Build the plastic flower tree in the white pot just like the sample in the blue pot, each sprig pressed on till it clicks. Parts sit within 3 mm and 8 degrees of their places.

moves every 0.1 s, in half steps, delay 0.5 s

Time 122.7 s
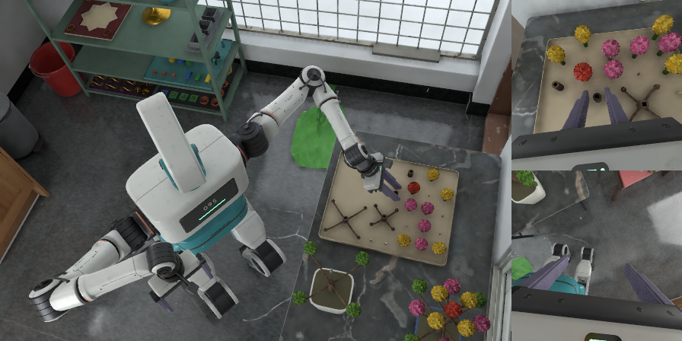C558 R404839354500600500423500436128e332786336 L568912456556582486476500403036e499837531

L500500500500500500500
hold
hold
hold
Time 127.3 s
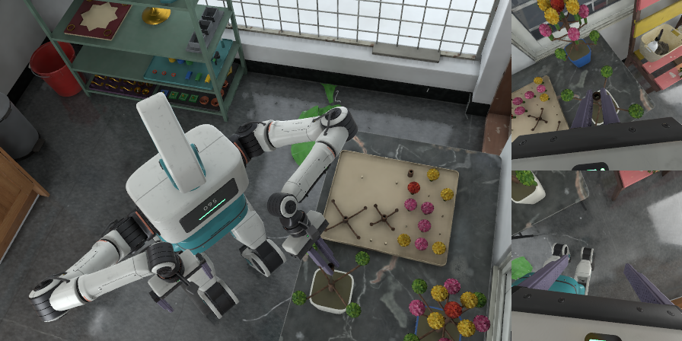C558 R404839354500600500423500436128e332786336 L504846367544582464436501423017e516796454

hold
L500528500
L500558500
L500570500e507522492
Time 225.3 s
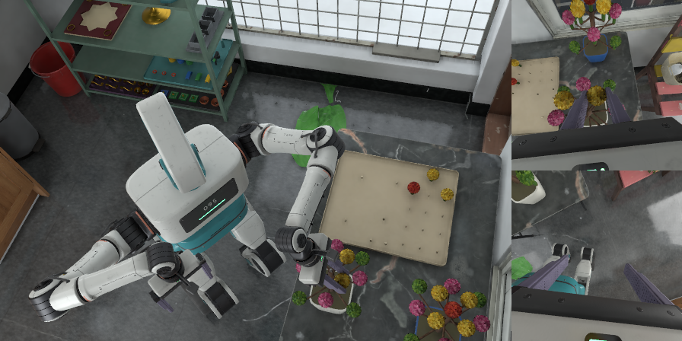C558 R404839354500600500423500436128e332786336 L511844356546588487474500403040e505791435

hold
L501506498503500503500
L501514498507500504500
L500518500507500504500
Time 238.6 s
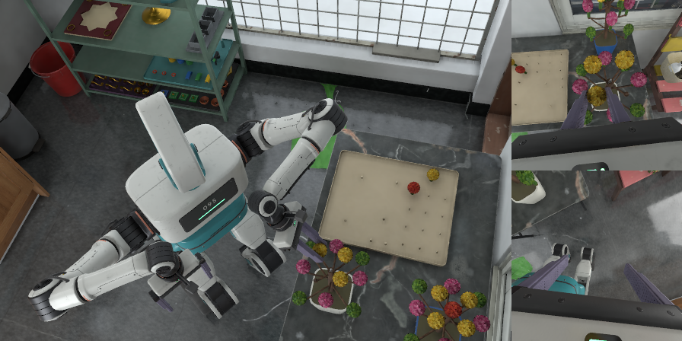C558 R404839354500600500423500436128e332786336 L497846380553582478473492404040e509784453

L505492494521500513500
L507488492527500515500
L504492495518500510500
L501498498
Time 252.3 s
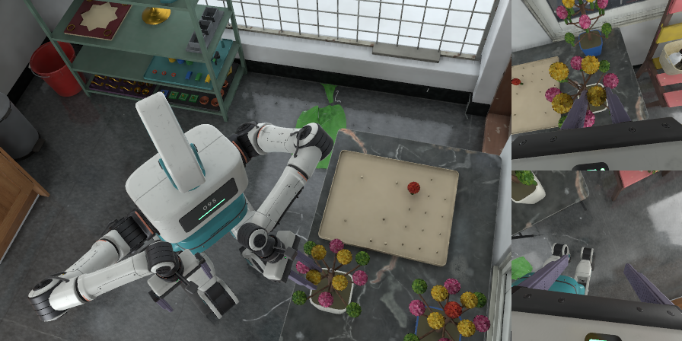C558 R404839354500600500423500436128e332786336 L492846361555582484466505406040e497784433

hold
hold
hold
L498502499504500495500
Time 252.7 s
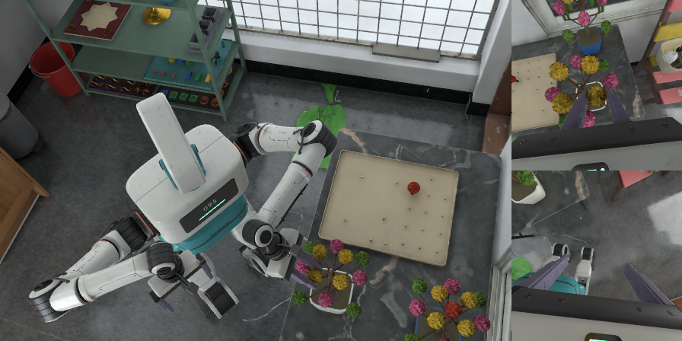C558 R404839354500600500423500436128e332786336 L493845361546587480466497406040e503785440

L497506497506500490511
hold
hold
hold
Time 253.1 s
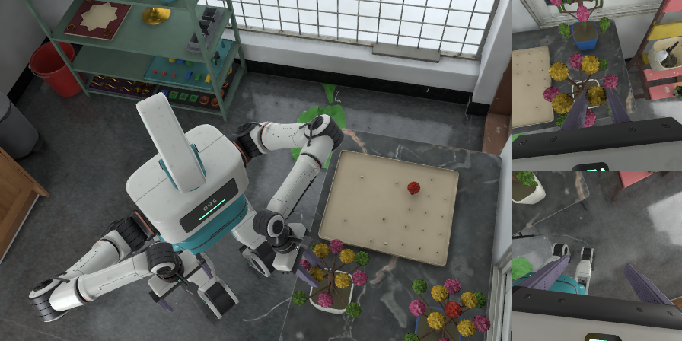C558 R404839353500600500423500436128e332786336 L494844362541588478466492406040e505786441

hold
hold
hold
L500478500
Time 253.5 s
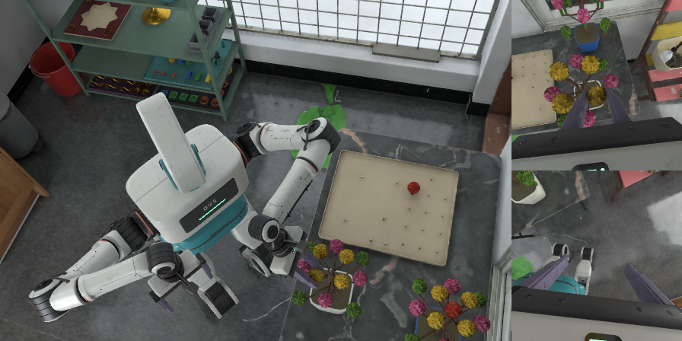C558 R404839353500600500423500436128e332786336 L493845361545587480466497406046e502785438

L502452501
L508432512
L523428525
L546448548502500501500
L564478567
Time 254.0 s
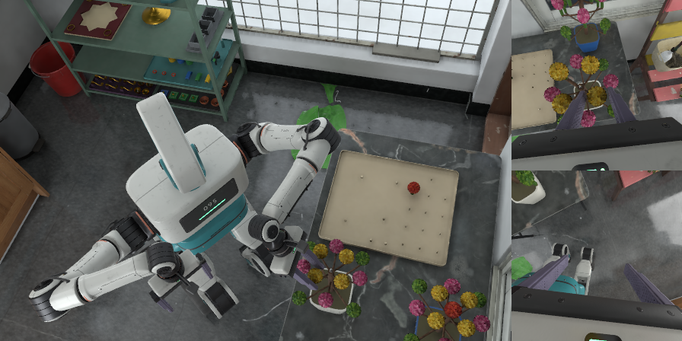C558 R404839354500600500423500436128e332786336 L493844361545587480466496406051e502784439

L570498575503500503500e541514581
L572508576503498503500e540520582
L569516576503498503500e538530581
L570522575503498503500e534536580
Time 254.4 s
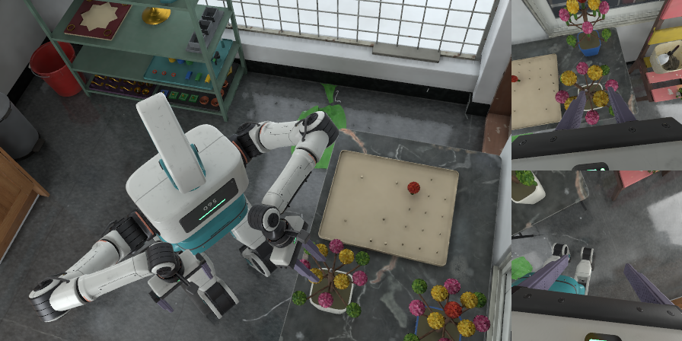C558 R404839354500600500423500436128e332786336 L497830365545587480465496406051e503781446

L569526573503498503500
L567528575503500503500
L569532573503500503500
L567534572505498504500
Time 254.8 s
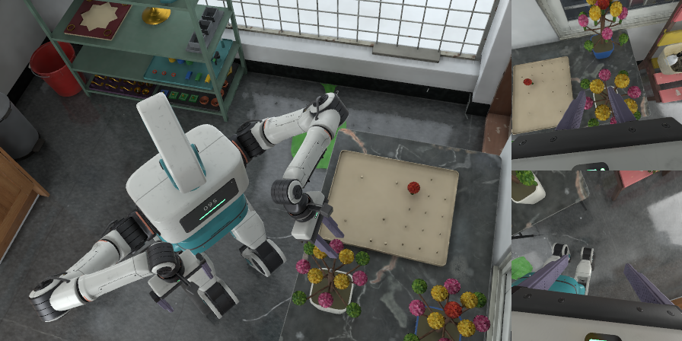C558 R404839354500600500423500436128e332786336 L512830382543588481466497406051e513786465

L566536571505498504500
L566540571503498503500e502548568
L566542571503498503500e497548567
L564542569503498503500e494548559
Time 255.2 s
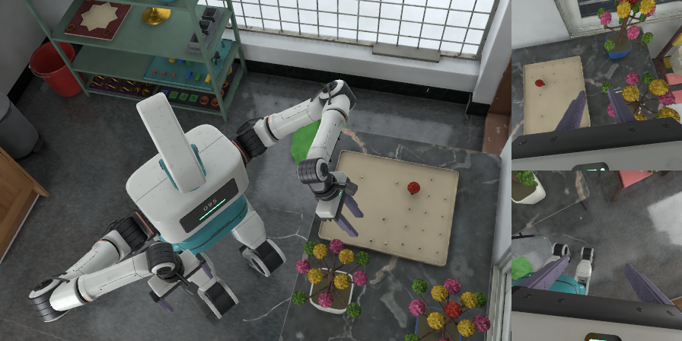C558 R404839354500600500423500436128e332786336 L527836398541590482466497406051e518797482

L563546568503500503500
L563548568503500503500
L561552567503498503500
L560554565503498503500
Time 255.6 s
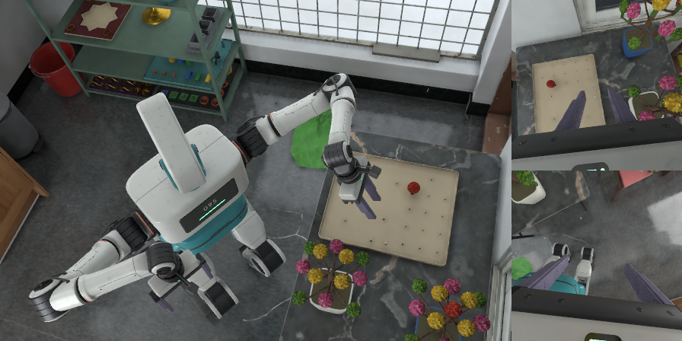C558 R404839354500600500423500436128e332786336 L542844414538591485467498406051e519808497

L560556565503498503500
L560558563503498503500
L558562561
L555564559502500501500
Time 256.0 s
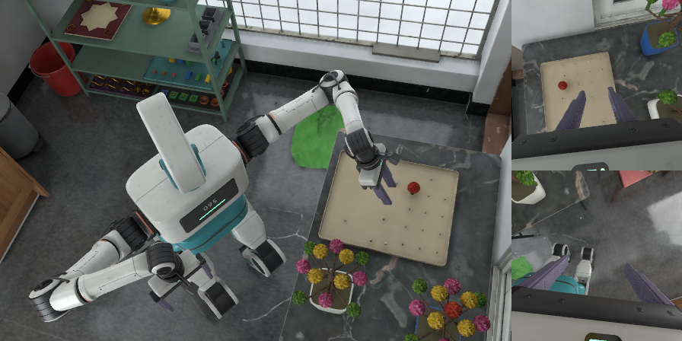C558 R404839354500600500423500436128e332786336 L555855430536592486467499406051e516820509

L552570556
L546574551
L538576541500500500500
L528574529
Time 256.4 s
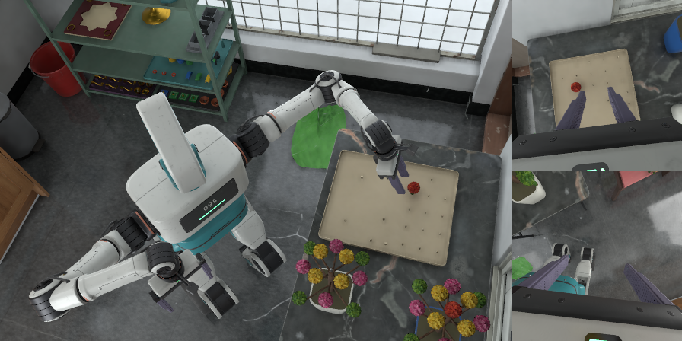C558 R404839354500600500423500436128e332786336 L568867444533594488468500405051e513828516

L515560516
L506542505
L500522500
hold
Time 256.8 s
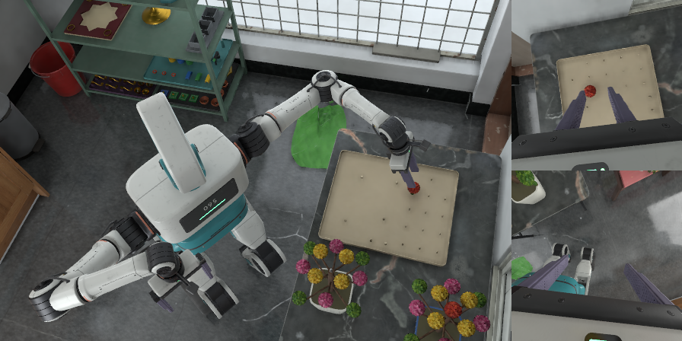C558 R404839354500600500423500436128e332786336 L579883456532594489468500405051e510832520

hold
hold
hold
L500516497
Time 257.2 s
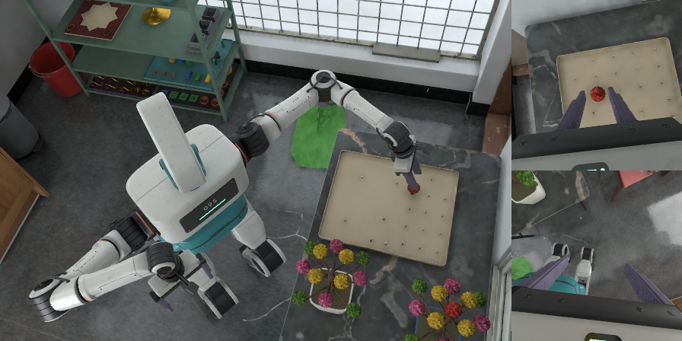C558 R404839354500600500423500436128e332786336 L582895459532594489468500405051e509833521

L500534497
L500544500502498501500
L500546500
L500540500
L500530503
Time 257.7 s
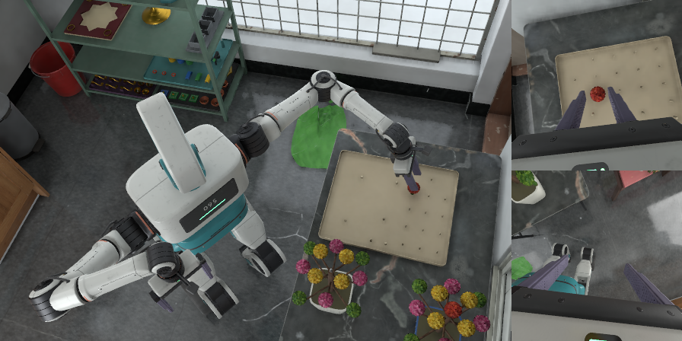C558 R404839354500600500423500436128e332786336 L582896459533594489468500405051e509833521

L500516500
hold
hold
L500498500500500500460
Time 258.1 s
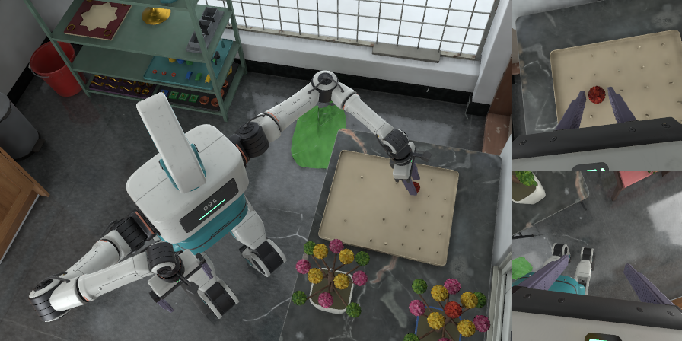C558 R404839354500600500423500436128e332786336 L582905458532594490468500405051e510832520

L500500500500500500460
L500500500500500500460
L500500500500500500460
L500500500500500500490
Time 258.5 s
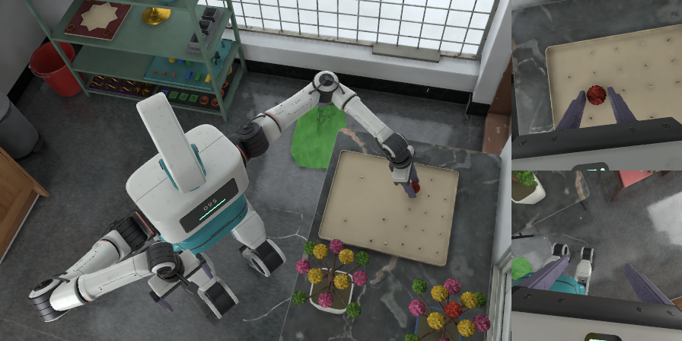C558 R404839354500600500423500436128e332786336 L582908459532594490468500405051e510832520

L500500500500502500490
L500500500500502500490
hold
hold
hold
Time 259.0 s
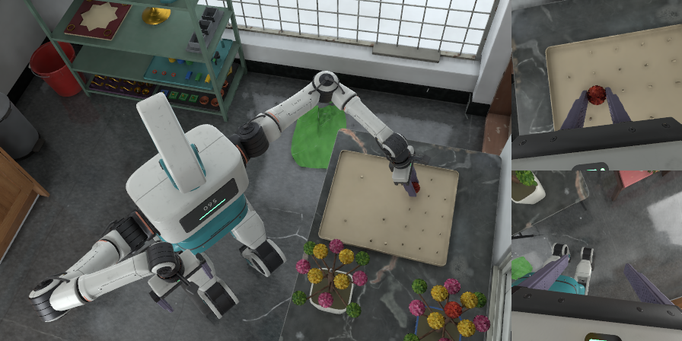C558 R404839354500600500423500436128e332786336 L582908459532594490469500405040e510832520

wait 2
L500476500
L498450499
L491430489500498500500
L483418480
L474412469
L463414460
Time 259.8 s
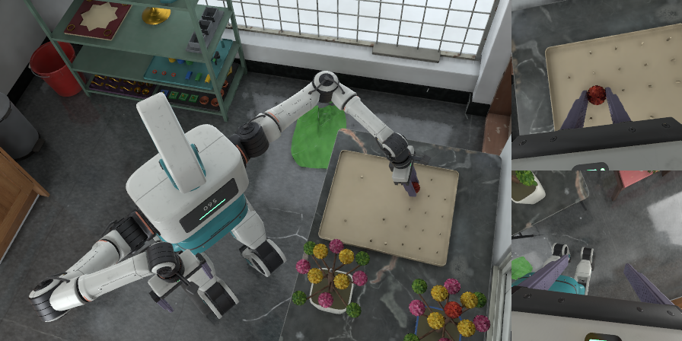C558 R404839354500600500423500436128e332786336 L582908459532594489468500405040e510832520

L457420452
L455426448500498500500
L452428445
L451430444e520466465
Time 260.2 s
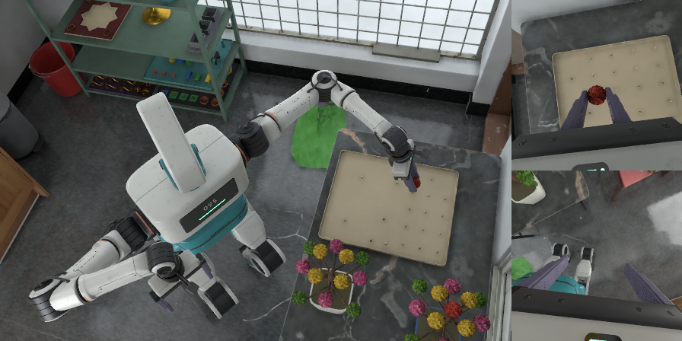C558 R404839354500600500423500436128e332786336 L580891455533594489469500405040e510831520

L448434441e519458460
L446436440500498503500
L446436440
L446440437
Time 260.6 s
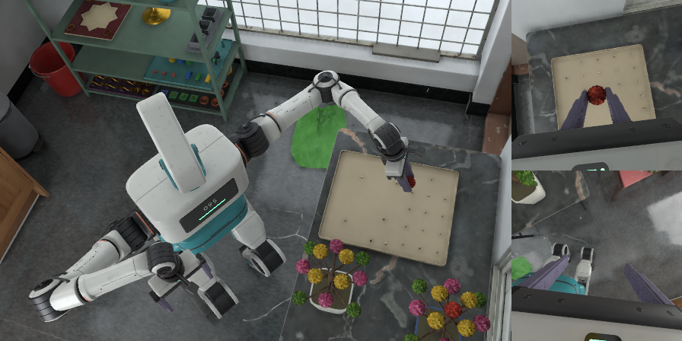C558 R404839354500600500423500436128e332786336 L570874445533594490469500405040e514827515

L446442437500500500500
L445444436500498500500
L442444436
L443446434
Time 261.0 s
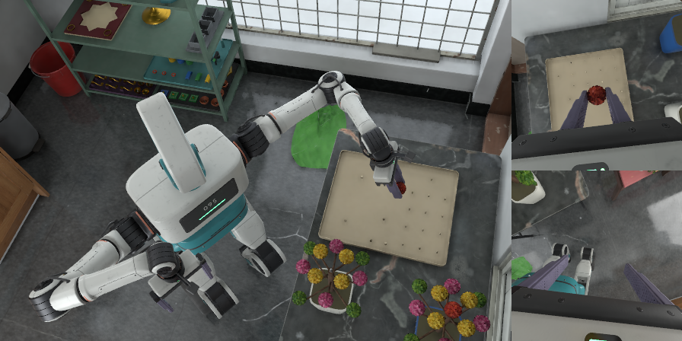C558 R404839354500600500423500436128e332786336 L559859432533594490470500404040e518818505

L442448433e494446437
L440450432499498502500
L440452432
L440456432e474444432
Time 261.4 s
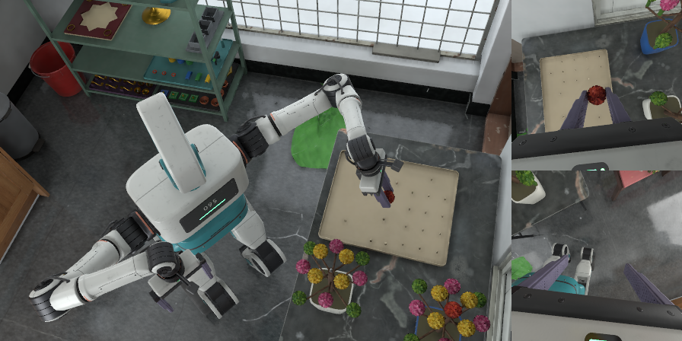C558 R404839354500600500423500436128e332786336 L546846417533594491471501404040e520807492

L439458430500500500500e464438434
L437460429e463448430
L436468428498498499500e462460427
L434476427e453456432
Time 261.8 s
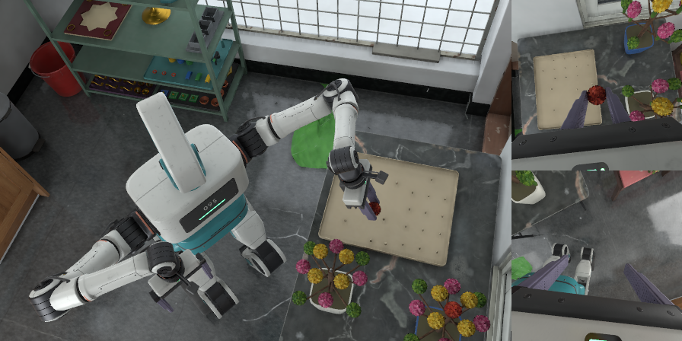C558 R404839354500600500423500436128e332786336 L533834403532594491473500404040e518796477

L435492425e452464434
L438512428e462484435
L454542446
L471560467
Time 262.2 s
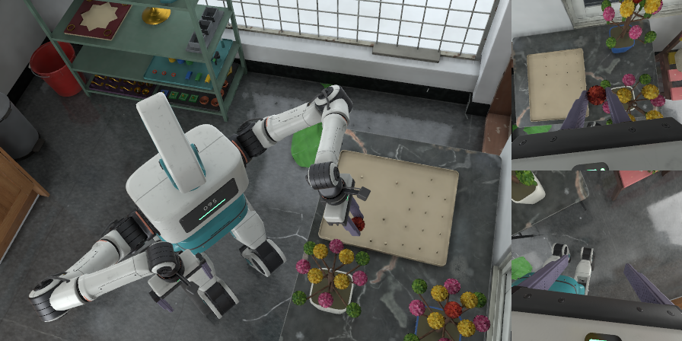C558 R404839354500600500423500436128e332786336 L520825387533594492473501404040e510784461

L488558487
L495544496
L500522500
hold
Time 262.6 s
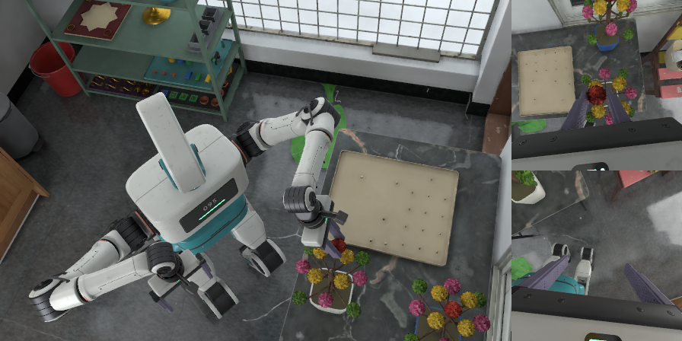C558 R404839353500600500423500436128e332786336 L506826371533594492474501403040e502780447

L500500500
hold
hold
L501506498
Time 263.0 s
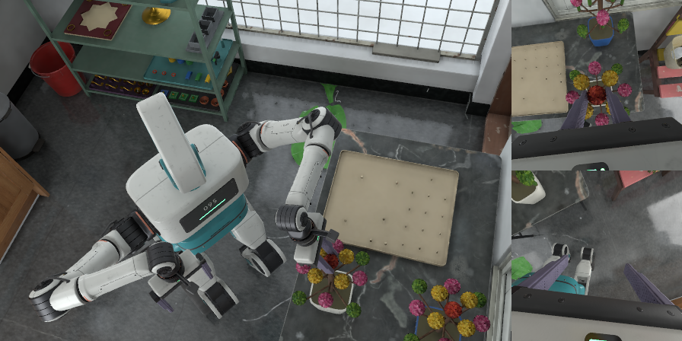C558 R404839354500600500423500436128e332786336 L503837368533594491474500404040e504783445

L501514498
L503516500
L502514501
L500514500
L500514500
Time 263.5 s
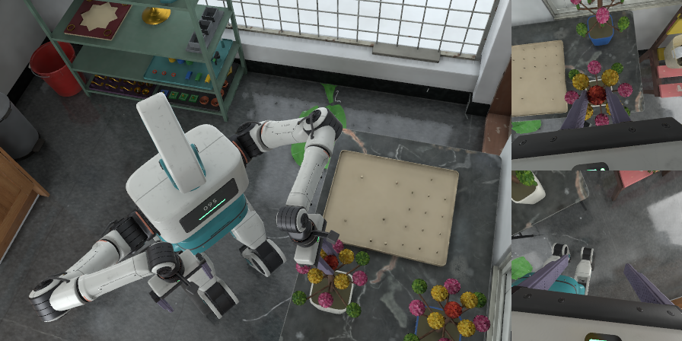C558 R404839354500600500423500436128e332786336 L503837368533594491474500404040e504783445

L500510500
hold
hold
hold
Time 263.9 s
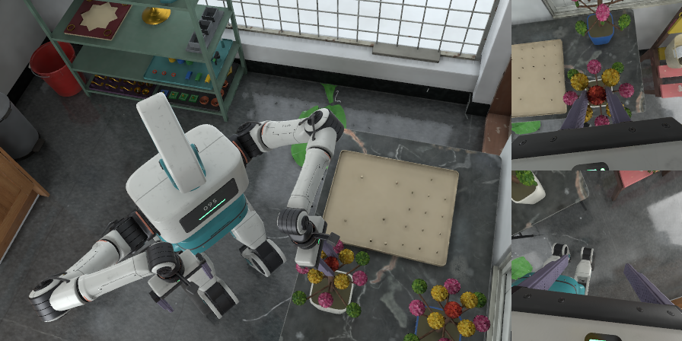C558 R404839354500600500423500436128e332786336 L504841368533594491474500404040e505784445

L500506500
L500514500
L500518500
L500524500
L500528500
L501530498
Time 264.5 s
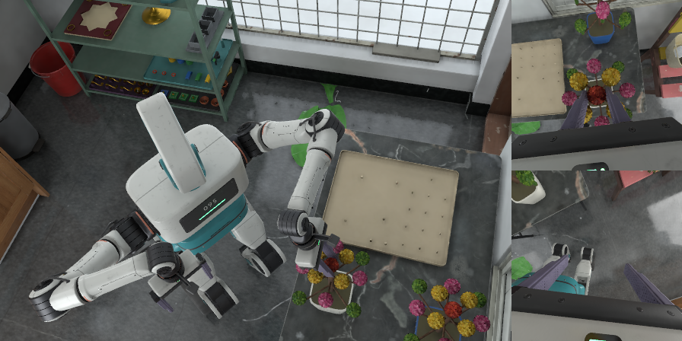C558 R404839354500600500423500436128e332786336 L504842368533594491474500404040e506785445

hold
hold
L501518498
L501508498
